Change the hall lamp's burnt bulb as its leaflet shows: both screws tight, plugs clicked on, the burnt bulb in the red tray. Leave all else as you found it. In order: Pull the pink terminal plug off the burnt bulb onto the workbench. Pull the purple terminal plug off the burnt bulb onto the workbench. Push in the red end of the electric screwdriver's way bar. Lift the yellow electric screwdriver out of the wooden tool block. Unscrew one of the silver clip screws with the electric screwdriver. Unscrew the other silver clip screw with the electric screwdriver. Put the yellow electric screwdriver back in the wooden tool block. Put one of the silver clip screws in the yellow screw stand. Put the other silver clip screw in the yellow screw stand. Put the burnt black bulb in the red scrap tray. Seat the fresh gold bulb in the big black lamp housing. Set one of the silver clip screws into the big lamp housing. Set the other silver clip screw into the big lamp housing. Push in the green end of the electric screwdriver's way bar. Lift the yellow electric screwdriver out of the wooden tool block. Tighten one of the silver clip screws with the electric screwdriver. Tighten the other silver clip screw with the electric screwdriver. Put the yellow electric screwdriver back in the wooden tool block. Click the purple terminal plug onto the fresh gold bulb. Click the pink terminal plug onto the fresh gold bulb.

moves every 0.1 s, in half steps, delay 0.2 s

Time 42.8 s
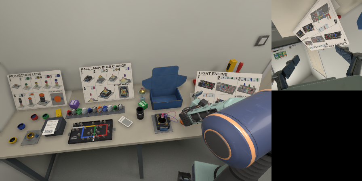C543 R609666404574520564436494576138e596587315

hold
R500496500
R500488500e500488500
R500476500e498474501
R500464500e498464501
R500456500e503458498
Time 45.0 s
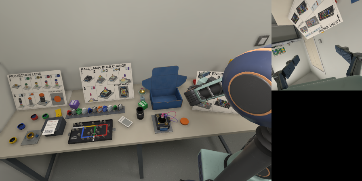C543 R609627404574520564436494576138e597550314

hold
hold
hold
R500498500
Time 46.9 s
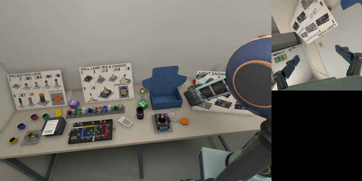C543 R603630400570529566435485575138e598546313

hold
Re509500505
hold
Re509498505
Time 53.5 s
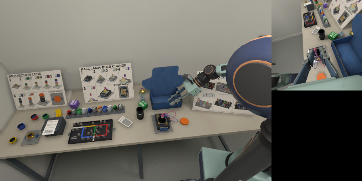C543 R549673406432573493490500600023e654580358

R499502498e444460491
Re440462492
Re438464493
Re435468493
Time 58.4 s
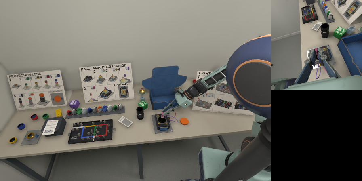C543 R539692401433574494491500600012e621570365

hold
hold
hold
R507498502499502498500
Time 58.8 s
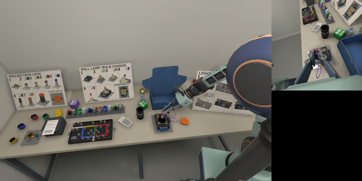C543 R539690401433574494491500600012e621569364

R513496507498502497500
R520494509494504492500
R526496513489506486500
R530498515485508478500
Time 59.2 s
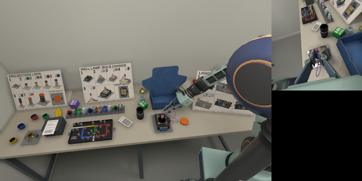C543 R541690402434575494492501600012e621568363

R530502515483510475500
R530504515482512474500
R528508516482512471500
R527510514484512470500
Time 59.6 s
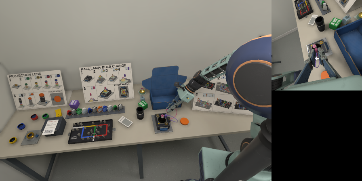C543 R547689405446584489501513599012e612565361

R526512513485512468500
R526512513485512468500
R524514514487514467500
R522516511489514467500
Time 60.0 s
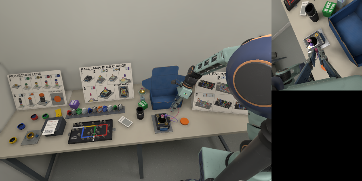C543 R553691409465592483514523596012e602565361

R520518509489512467500
R519520511491512466500
R516524508492514468500
R514526504492514468500
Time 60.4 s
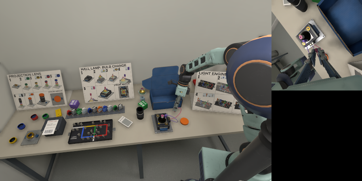C543 R558694411486596477530526592012e591569364

R514528504494514467500e440536512
R513530507497514467500
R512530506497514467500
R515528506497514467500
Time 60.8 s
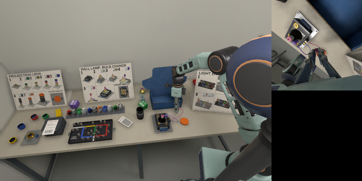C543 R561700413508596473546520587012e580576367

R515530506499514467500
R512532506502512470500
R512532506502512473500
R508534504499510480500
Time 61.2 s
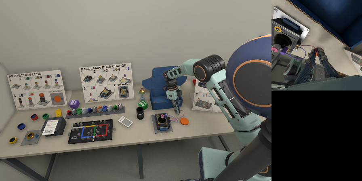C543 R564706414528591471559508581012e568586370

R507536502500506487500
R504532502
R500526500502500499500
R500518500
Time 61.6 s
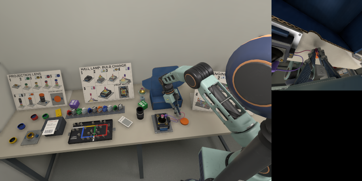C543 R566713415538587469564499577012e562597373

R500512500
hold
hold
hold
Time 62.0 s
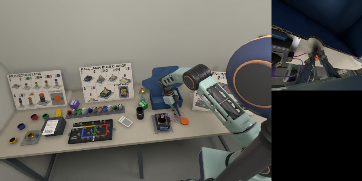C543 R566716415539587469564499577012e561600373

R502504499
R502500499500500500524
hold
hold
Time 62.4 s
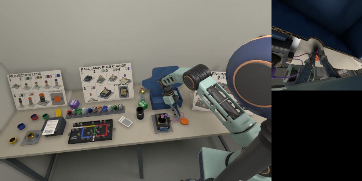C543 R566716415539587469564499577012e561600373

hold
hold
hold
hold
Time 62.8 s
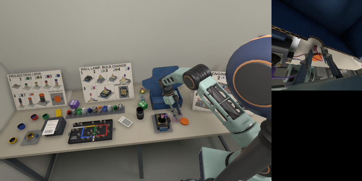C543 R566716415539587469564499577036e561599373

hold
hold
hold
hold
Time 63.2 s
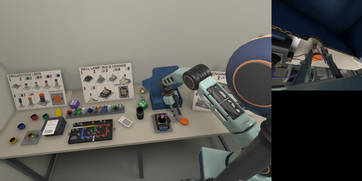C543 R566716415539587469564499577036e561599373

hold
hold
R498496501
R495488504
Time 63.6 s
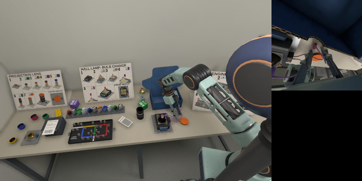C543 R566716415539587469564499577036e561599373

R487472510
R483458514
R478444517501500502500
R472434517501498504500
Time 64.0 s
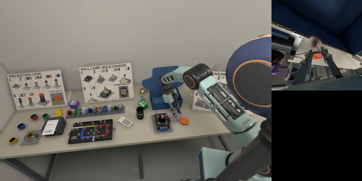C543 R564712417539587469564499577036e561598373

R469436506505492509500
R472446494508488514500
R475460482511484520500
R476468473514480524500e520420445
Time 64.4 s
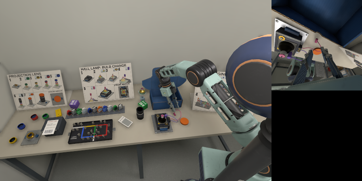C543 R558699419535590473561500579036e562592370

R478474469517480525500
R479476468519480523491
R481476469519480523500
R479476471520480522490
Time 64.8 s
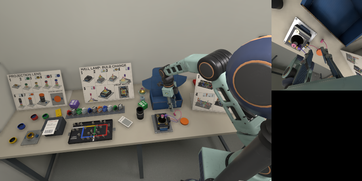C543 R553692413521597488549500587036e567575358

R479476471520478522500
R479476468522478521500
R482478471521480519500
R479476471522480518500
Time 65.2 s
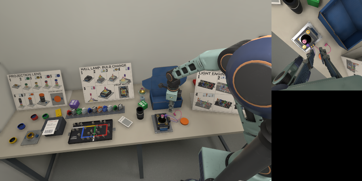C543 R548687406504600506534493594024e576561346

R479476471524480517500
R479476468524478517500
R482478471521480514500
R486482476517484512500
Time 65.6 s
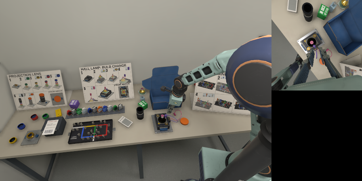C543 R544682399488597522521480596024e585552333

R488488482512488508500
R493492491508494504500
R496496495504496502500
hold
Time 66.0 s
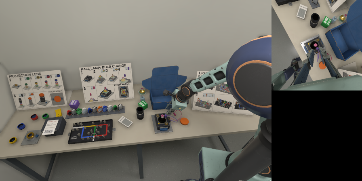C543 R541678394477592532512470595024e591549325

hold
hold
hold
B504497504
B511491512
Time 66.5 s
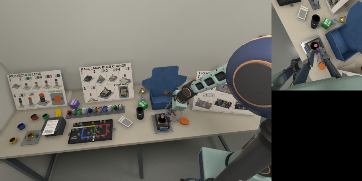C543 R541678394476591533511469594024e592548324

B518484520
B525479527
R500500500 B531474533
B536471538
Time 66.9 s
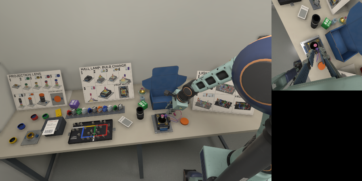C543 R542678395475591532508469595024e595548327

B539468541
B540467544
B539468543
B538470541
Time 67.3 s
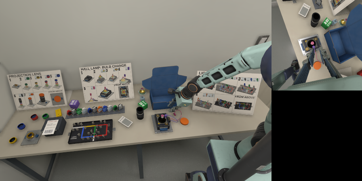C543 R547678399472591529497469595024e607548338

B535472537
B530476532
B524480526
B517486519
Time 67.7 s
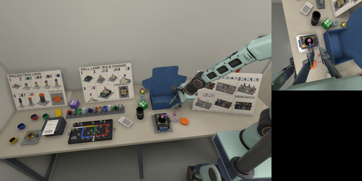C543 R551678405468591525486469594024e619548351

B509492510
hold
hold
hold
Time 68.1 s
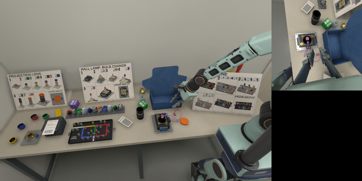C543 R553678408467591523480469593024e624548358

hold
hold
hold
R500502500497498502500
R500504500495496504500
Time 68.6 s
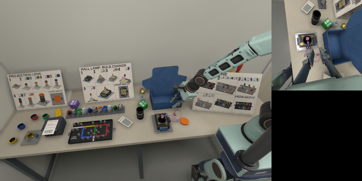C543 R553678408467591523480469593024e624548358

R498508501489492506500
R496510498485488510500
R496512501478484515500e527512566
R494512499475480517500e531518578
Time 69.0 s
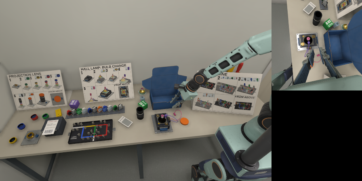C543 R553679408464592518478472593024e625549362

R492510499477480519500e540526588
R493510501475480520500
R496510501475482520500
R496514501478482520500
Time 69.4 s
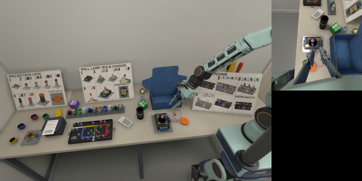C543 R552682407454589498467485593024e632552378

R492518499479484519500
R490522497481486515500
R489524496487490510500
R489526493492494506500
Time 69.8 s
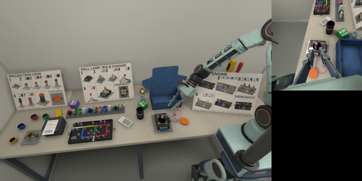C543 R551685407444579476456497590024e639562397

R491520495
R492514496
R496508498
hold
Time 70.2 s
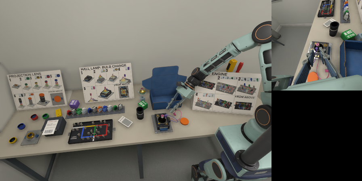C543 R548691406441574467451501587024e640570407

hold
hold
hold
R498506497
R495514494501498502500
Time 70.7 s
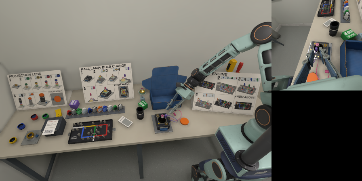C543 R548692406441574467452500588024e640571407

R491524492
R489530493501500502500
R488528492
R489520493
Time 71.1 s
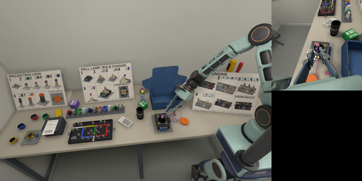C543 R546696404441574467451500587024e639573410

R491512495
R493510495
hold
hold
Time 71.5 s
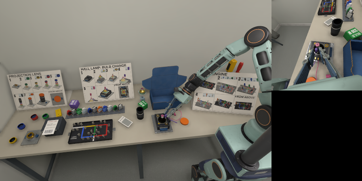C543 R544699403441574467451499587023e638578414

hold
R500500500500500500477
hold
hold
R499500498
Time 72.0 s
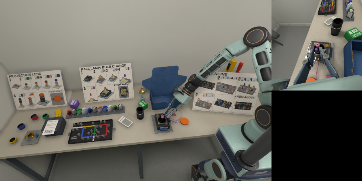C543 R544700403441574467451499587021e638578414

hold
hold
hold
hold
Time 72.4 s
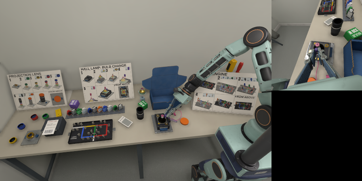C543 R544700403441574467451499587012e638578414

R499498498
R500494500
R500488500
R500482500
R503482500
R500488500
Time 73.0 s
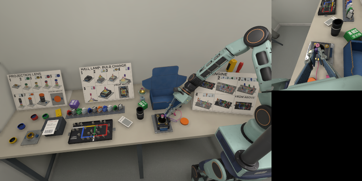C543 R544698403441574467451499587011e638577413

R500490500
R500492500
R500496500
hold
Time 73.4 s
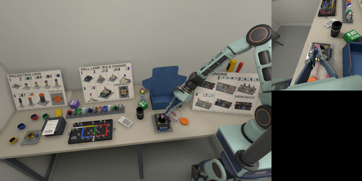C543 R544695403441574467451499587011e638575411

hold
R508498497502498499500
R514496492502496496500
R520494487504494489500
R523496481508490484500
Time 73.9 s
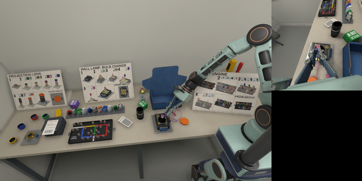C543 R545695403441574467450499587011e639574410

R525498477511486476500
R524500473513484472500
R522504473515484468500
R521506475517484466500
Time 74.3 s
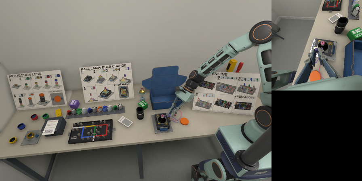C543 R550694399452582468445500583011e632566401

R519508479518484468500
R518508478519484469500
R518510478520484471500
R519510479523486471500
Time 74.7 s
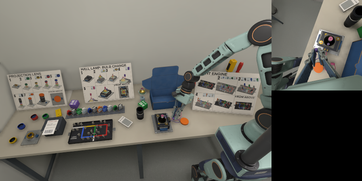C543 R554695394476594475435504576011e619560387

R518512481523486471500
R516514482524486473500
R514518486527486476500
R514520486528486478500
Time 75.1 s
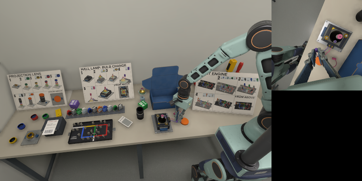C543 R558696389499599490429506570011e608558374

R513520487528486478500
R511522491529486479500
R509524493531484481500
R511524491532486482500
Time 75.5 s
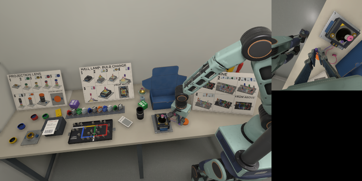C543 R561700387515598511423505563011e598560363

R511524491532486482500e445534424
R510524490532486482500
R508524491529486485500
R509528493527486486500
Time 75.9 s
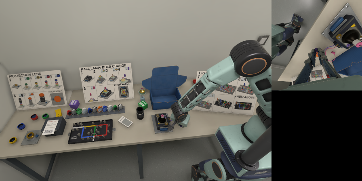C543 R563705385526590536416502555011e586566349

R508530494523488490500
R505532493515492493500
R503532498508496497500
R502530499
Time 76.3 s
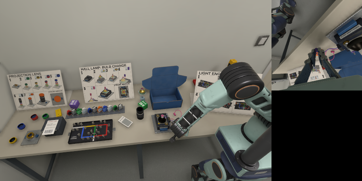C543 R564711383530577556412500547011e576576334

R502522499
R502514499
hold
R500512500
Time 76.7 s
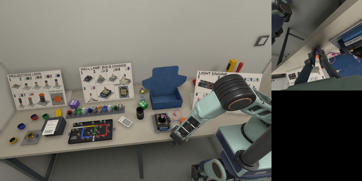C543 R565717383530574560411500545012e572583330

hold
hold
R502506499
R502502499497500500524
